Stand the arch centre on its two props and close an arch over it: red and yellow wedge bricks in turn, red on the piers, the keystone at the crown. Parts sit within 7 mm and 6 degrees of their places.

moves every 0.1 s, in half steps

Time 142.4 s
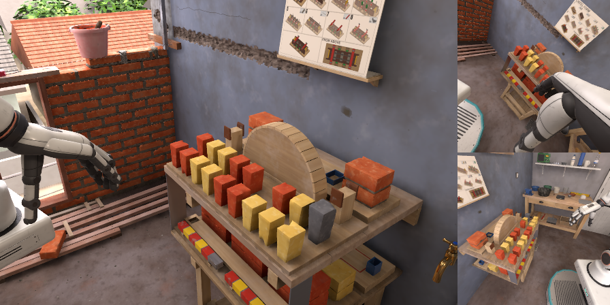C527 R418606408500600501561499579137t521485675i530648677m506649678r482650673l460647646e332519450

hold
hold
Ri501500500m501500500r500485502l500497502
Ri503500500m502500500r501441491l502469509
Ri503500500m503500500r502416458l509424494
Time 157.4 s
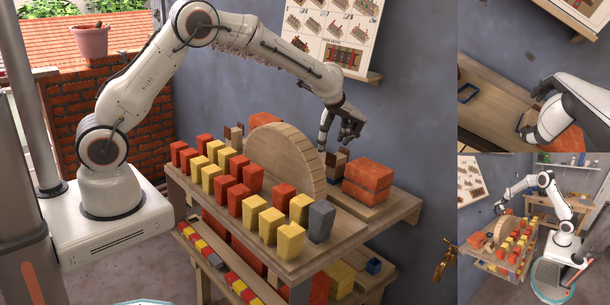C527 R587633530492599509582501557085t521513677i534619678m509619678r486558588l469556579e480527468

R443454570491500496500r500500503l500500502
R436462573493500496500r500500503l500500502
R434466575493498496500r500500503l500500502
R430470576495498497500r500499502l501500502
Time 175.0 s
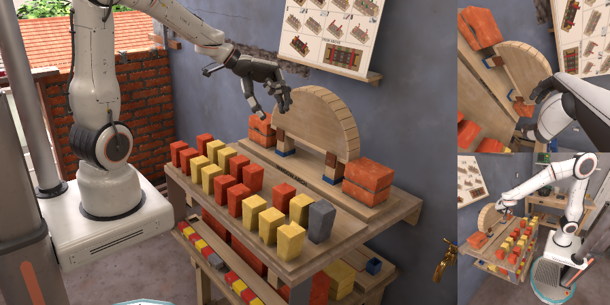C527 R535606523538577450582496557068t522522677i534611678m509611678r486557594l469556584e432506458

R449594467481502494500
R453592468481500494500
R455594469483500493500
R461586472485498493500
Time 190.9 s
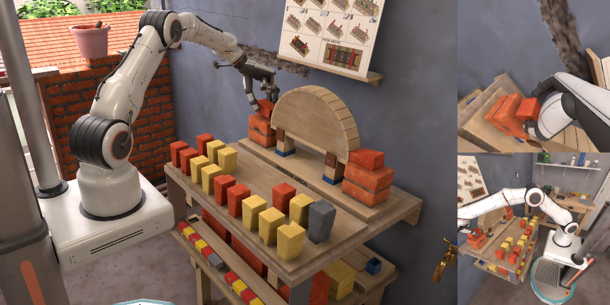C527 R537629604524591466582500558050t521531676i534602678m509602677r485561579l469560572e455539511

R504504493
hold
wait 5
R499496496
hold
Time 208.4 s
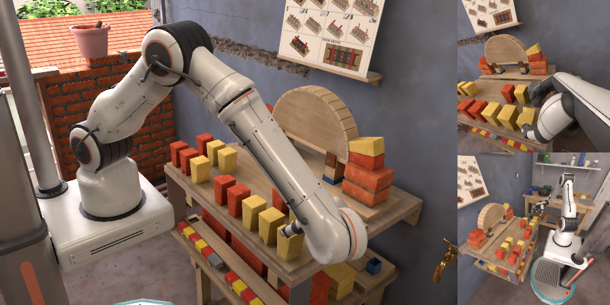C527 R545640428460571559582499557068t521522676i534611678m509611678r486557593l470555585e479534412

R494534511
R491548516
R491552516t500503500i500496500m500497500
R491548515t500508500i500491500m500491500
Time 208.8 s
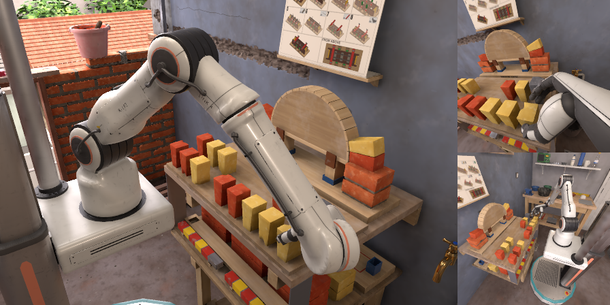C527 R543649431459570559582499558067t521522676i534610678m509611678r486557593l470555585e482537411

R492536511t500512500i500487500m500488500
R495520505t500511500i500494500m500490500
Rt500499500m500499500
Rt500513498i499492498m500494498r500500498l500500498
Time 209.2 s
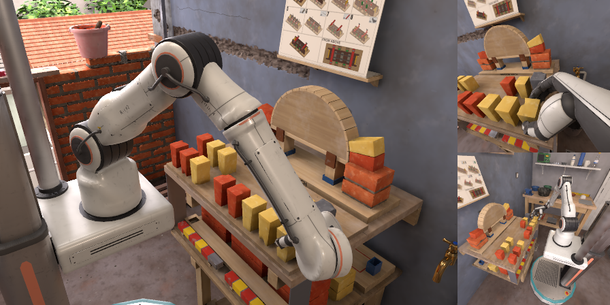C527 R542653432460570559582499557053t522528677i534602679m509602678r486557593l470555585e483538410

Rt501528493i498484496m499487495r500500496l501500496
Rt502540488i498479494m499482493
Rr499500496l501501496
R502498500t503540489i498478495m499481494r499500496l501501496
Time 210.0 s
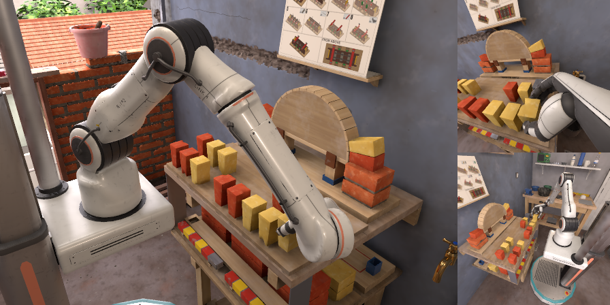C527 R542642434460572557582500557050t520530676i534600678m509601678r486558583l470558575e480533414

R507398538488500498500t504531492i498484496m500485495r500501496l500501497
R507402555484500497500t504529493m499486496
R510412573480500496500i498485496r499502498l500501498
R510424584478498496500t504528493m499487496l500501499
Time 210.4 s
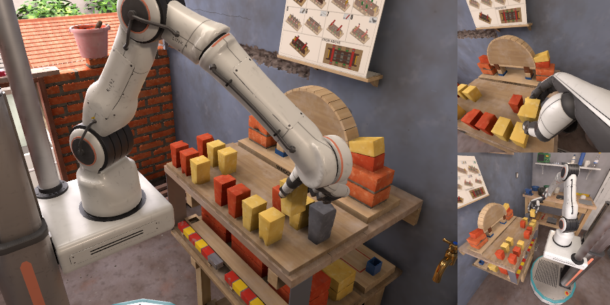C527 R544623447462580547582505557050t521530676i534600678m509601678r486559580l469559573e467518428

R507436595476498495500i498485497r499502499
R507446599475498493500t504529493i498484497m500486496
R503452607477498491500t504531492i498483496m500485495
R501458606480496490500t503532492i498482496
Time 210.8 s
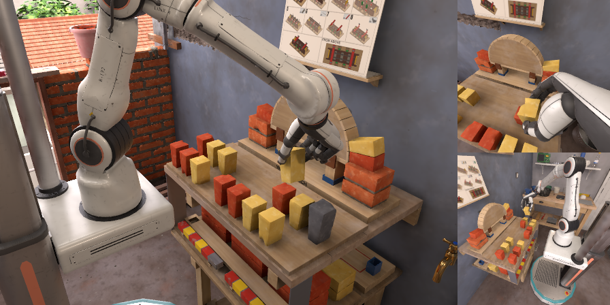C527 R544612469465589530581512557050t521530676i533601678m509601678r485560579l469559572e453510442

R499462608480496490500
R496464609482494490500t503531492
R492466611484494489500
R491470608484494489500
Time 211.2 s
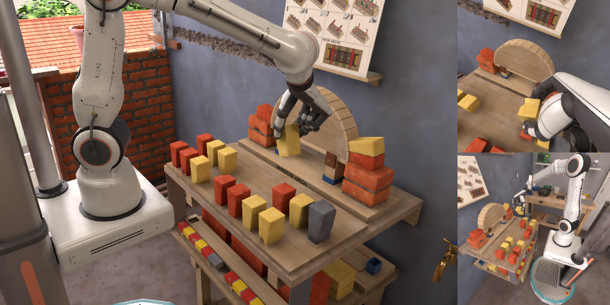C527 R543606492471594515580515558050t521530676i533601678m509601678r485560579l469559572e443507449

R489472608486492489500
R488472610488492489500
R484476609488494489500
R484476611488494489500
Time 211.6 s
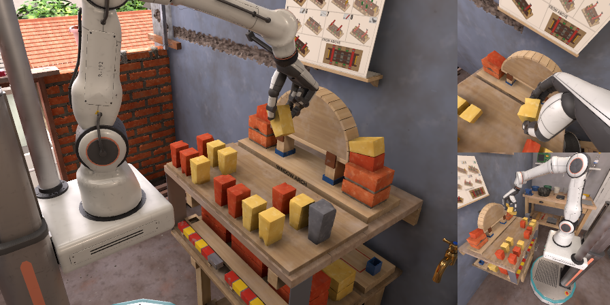C527 R540601516477597502578517561050t521530676i533601678m509601678r485560579l469559572e440506453

R482478611488492487500
R480480610490494488500
R478482608492494488500
R480482608492494488500
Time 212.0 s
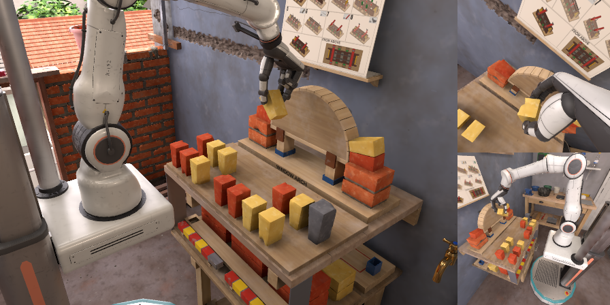C527 R536597539486599492576516563050t521530676i533601678m509601678r485560579l469559572e441507459

R480484610490496488500
R478488608490496488500
R478492610491496486500
R480498610491496486500
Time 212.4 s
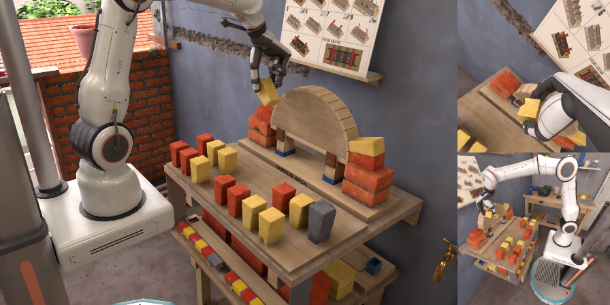C527 R532595563496598483576514564050t521530676i534601678m509601678r485560579l469559572e445510470

R484506609491498484500
R489514608489500482500
R495528605488500477500
R505544599487502475500
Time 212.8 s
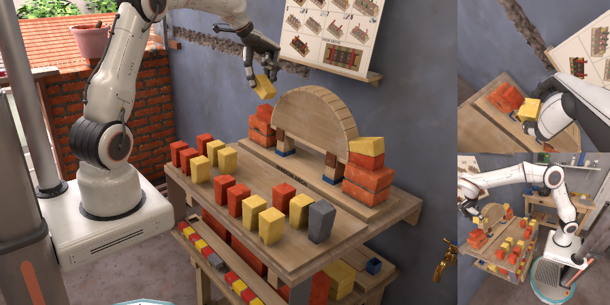C527 R531599587510596474578509562050t522530676i534601678m509601678r485560579l469559572e450518487

R513560588485504475500
R518566571485504475500
R523566549488504477500
R521556529493504482500
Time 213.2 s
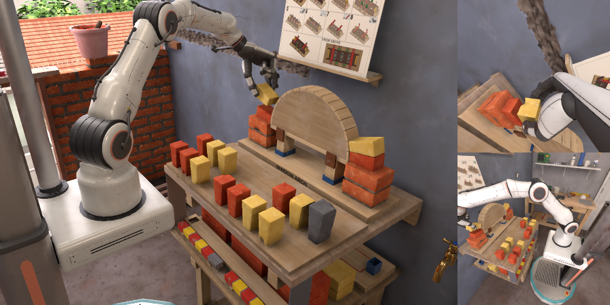C527 R536613601524590463581503558050t522530676i534601678m509601678r485560579l469559572e453533507

R518540512496502487500
R512524500497500493500
R507510493
hold
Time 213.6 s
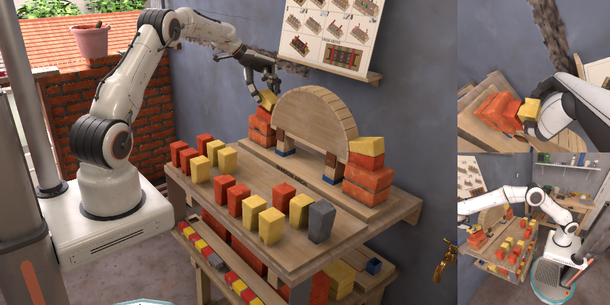C527 R538618601527588461582500558050t522530676i534601678m509601678r485560579l469559572e454538511

R501498496
R501498496500500498500
hold
R498496498
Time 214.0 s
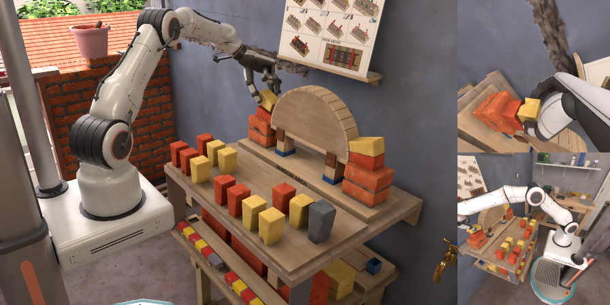C527 R538618601528588461582500558050t522530676i534601678m509601678r485560579l469559572e454538511

R498496498
R502504492
R504512489
R507514487498500498500
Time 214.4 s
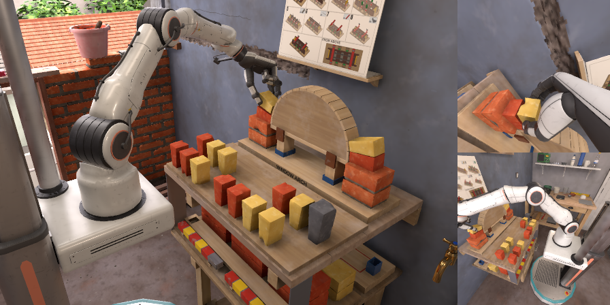C527 R539620600528588461582500558050t522530676i534601678m509601678r485560579l469559572e454538510

R504510491
R503504495
R501500494
R501498496t502530493i498483496
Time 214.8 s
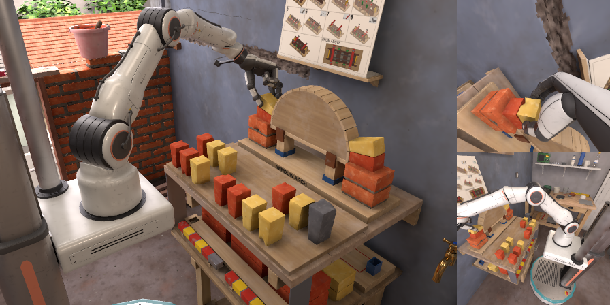C527 R539622599529587460582499558050t522530676i534601678m509601678r485560579l469559572e454538510

hold
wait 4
R497498495
R497496495
hold
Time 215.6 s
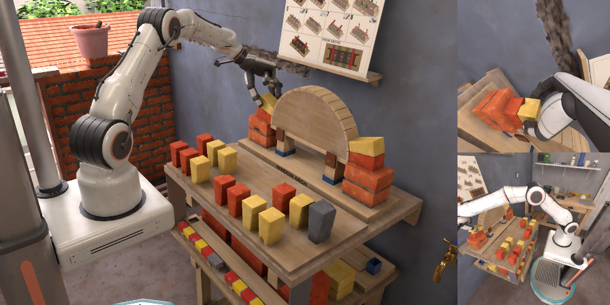C527 R539622599529587460582499558050t522529676i534601678m509601678r485560579l469559572e454538510

hold
R501500496t501523495i499487497m499489497
Rt500508499i500496499m500496499
Rt500499500i500501500m500501500
Rt500499500i500501500m500501500
Rt500498500i499502500m500502500
R498496500t500498500i499502500m500502500
R490488510502500500500t500495500i500506500m500505500r500499502l500499502
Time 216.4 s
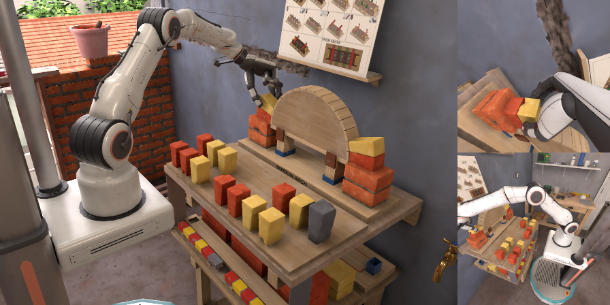C527 R539621599529587460582499558056t522526677i533604678m509604678r485560579l469559572e454538510

R479478522504498501500t500493500i500508500m500508500r501496504
R469472531512494500500t500496500r500498508l501497507
R463472533520492502500r500499506l501499504
R455482520524492505500r500500504l501498507
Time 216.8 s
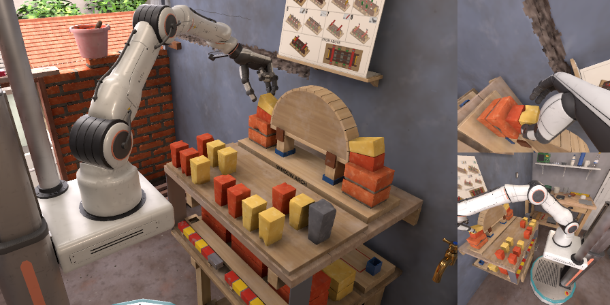C527 R533617606530590469579495560069t522521677i533611678m509612678r486558587l469557578e451535509

R447496502523494509500r500500503l501499506
R433508478520500512500r500500503
R422518460517504516500r500500503
R416524449513506517500i500499500r500500503l501500501
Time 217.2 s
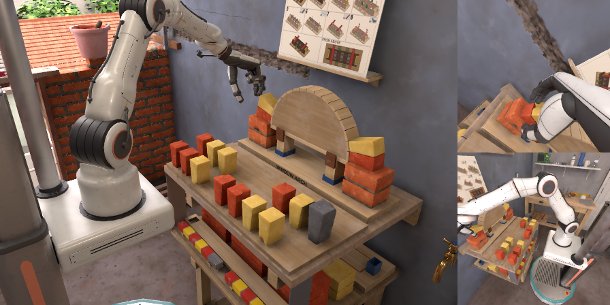C527 R519618604523596483579492560069t522521677i533612678m509612678r486558590l470556584e445524499

R418526443511506516500r500500503
R421530437509504514500
R424532432509502514500
R426534432507500514500
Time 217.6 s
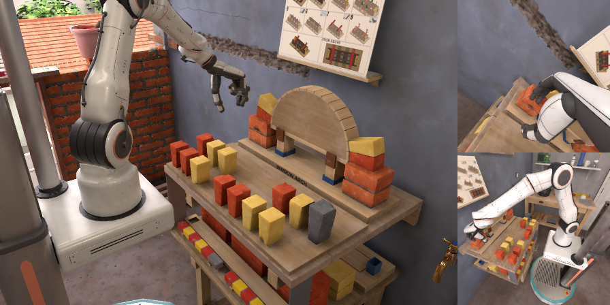C527 R501625592513599491582494558069t522521677i533611679m509612678r486557593l470556584e438515487

R428534433507500514500
R430536433507500514500
R434538434506500511500
R446538444504500511500
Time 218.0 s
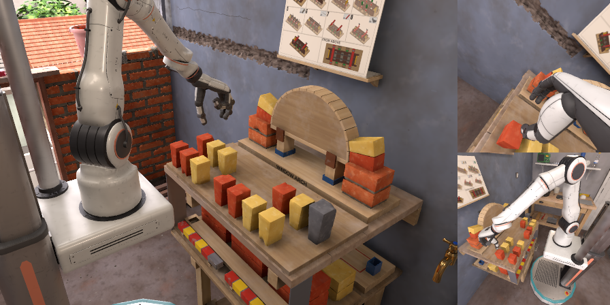C527 R485633578505600498582497558069t522521677i533611679m509612678r486557593l470556584e433510475

R458534457504500509500
R473528472501500506500
R487520485499500504500
R495514493
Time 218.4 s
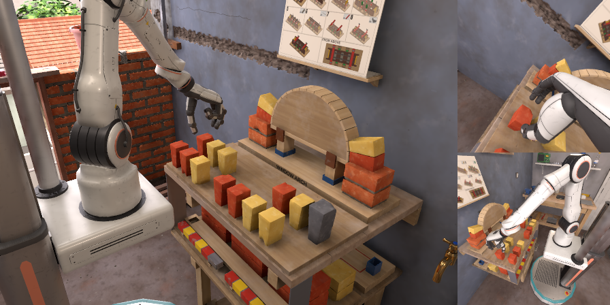C527 R478639572501600500582499558069t522521677i533611679m509612678r486557593l470556584e432508472

R501506496500500502500
hold
R502500498
hold
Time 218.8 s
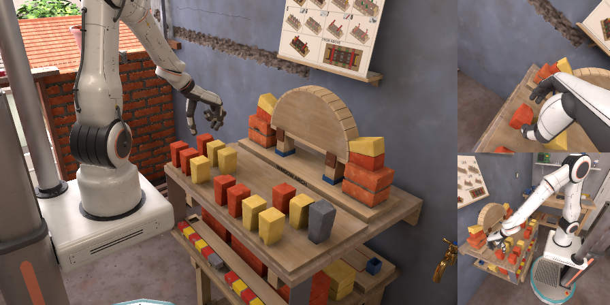C527 R478639572501600500582500557069t522521677i533611679m509612678r486557593l470556584e432509472

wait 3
R502500498
hold
R502500500
hold
hold
R500516498
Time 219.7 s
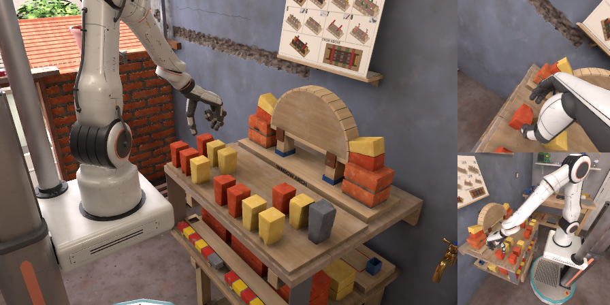C527 R478640572501600500582500557069t522521677i533611679m509612678r486557593l470556584e432509472

R500532498
R500548498
R500552498t500503500i500496500m500496500
R500546498t500509500i500491500m500491500
